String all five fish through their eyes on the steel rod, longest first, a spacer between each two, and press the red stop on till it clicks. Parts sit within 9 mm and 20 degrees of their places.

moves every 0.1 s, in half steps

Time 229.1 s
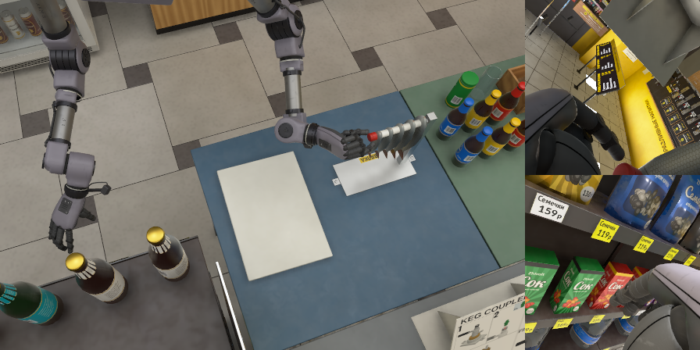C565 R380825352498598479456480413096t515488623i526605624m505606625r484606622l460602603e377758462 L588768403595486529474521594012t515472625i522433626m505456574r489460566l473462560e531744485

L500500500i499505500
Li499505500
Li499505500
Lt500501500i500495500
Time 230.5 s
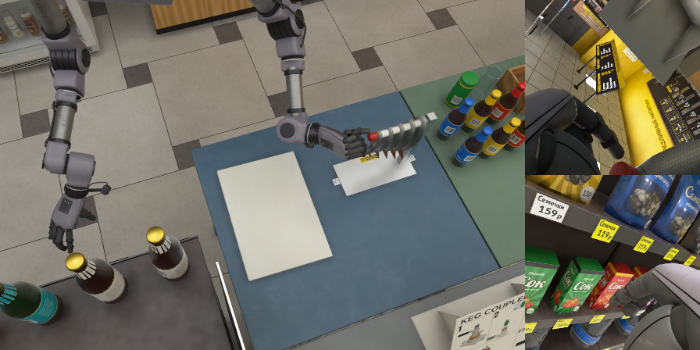C565 R380824352498598479456480413096t515488623i526605624m505606625r484606622l460602603e377758462 L590768403595486529474521594017t515476625i522431626m505456574r489460566l473462560e532743485

hold
hold
Lt500498500i500502500
Lt500495500i499505500
Lt500495500
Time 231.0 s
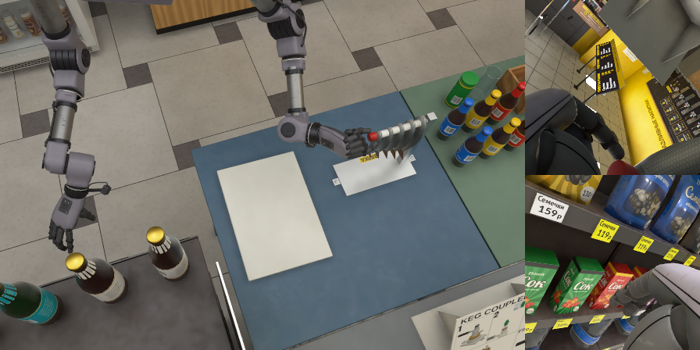C565 R380824352498598479456480413096t515488623i526605624m505606625r484606622l460602603e377758462 L590768404595486529474521594014t515474625i522433626m505456574r489460566l473462560e532743485

Lt500495500i499505500
Lt500500499i499506500
hold
Lt501495499i500504499
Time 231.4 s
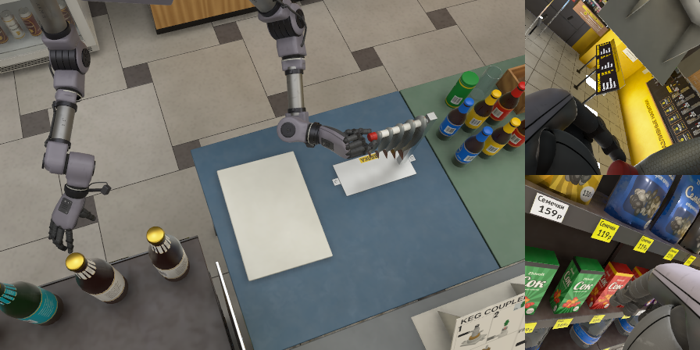C565 R380824352498598479456480413096t515488623i526605624m505606625r484606622l460602603e377758462 L590768404595486529474521594011t515473624i522438626m505456574r489460566l473462560e532743485

Lt501487497i499509496m500500498r500500498l500500498
Lt502480495i499515494m500500497r500500497
Lt502480494i499517493m500500497r500500497l500500497
Lm500500497r500500497
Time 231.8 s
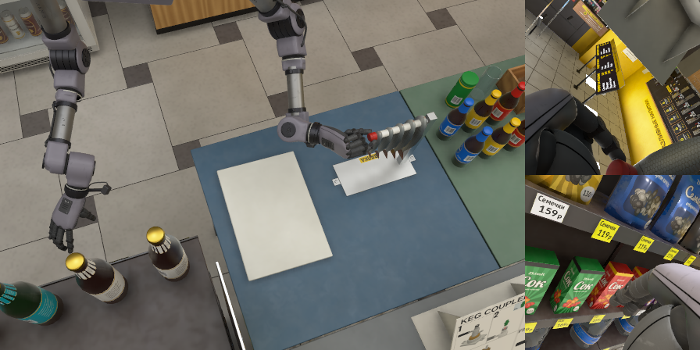C565 R380825352498598479456480413096t515488623i526605624m505606625r484606622l460602603e377758462 L590768404595486529474521594007t514470624i522438625m505456572r489460564l473462558e532743485

Li499518493m500500497r500500497l500500498
Lm500500497r500500497l500500498
Lm500500497r500500497l500500498
hold
Lm500500497r500499497l500499498
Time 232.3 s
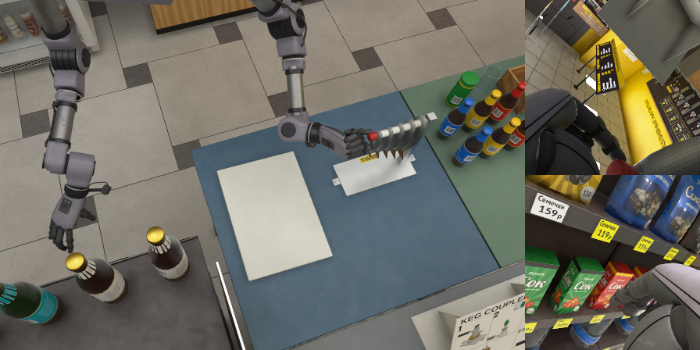C565 R380825352498598479456480413096t515488623i526605624m505606625r484606622l460602603e377758462 L590768404595486529474521594007t514470624i522439625m505456568r489460559l473462555e532743485

hold
Lm500500497l500499498
Lr500499499l500499498
hold
L496500498t504482494m500499498r500499499l500499499
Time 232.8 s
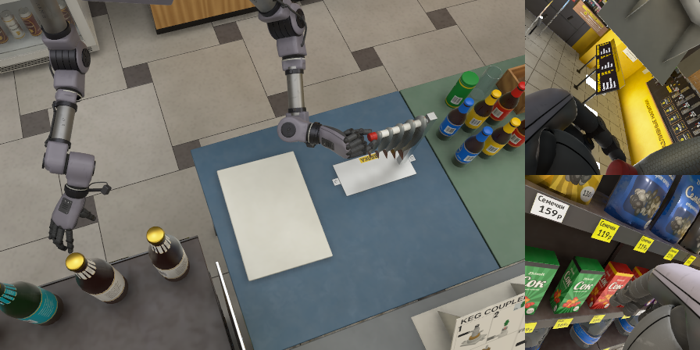C565 R380825352498598479456480413096t515488623i526605624m505606625r484606622l460602603e377758462 L590768404595486529474521594007t514470624i522439625m505456564r488458557l472461551e532743485

L493500497
L490500497
L489500495
L489500495
L489500495
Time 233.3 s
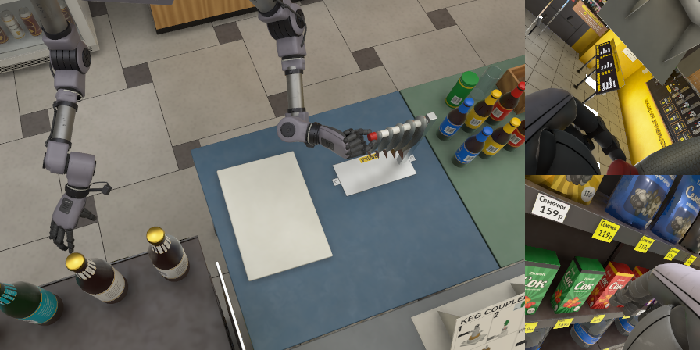C565 R380825352498598479456480412096t515488623i526605624m505606625r484606622l460602603e377758462 L590768404595485529474521594008t515470624i522438626m505455562r488458556l472460551e532743485

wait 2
L495500496t501490497i499510496
L499500498t500499500i500501500
L499500498t500501500i500499500
Li500499500
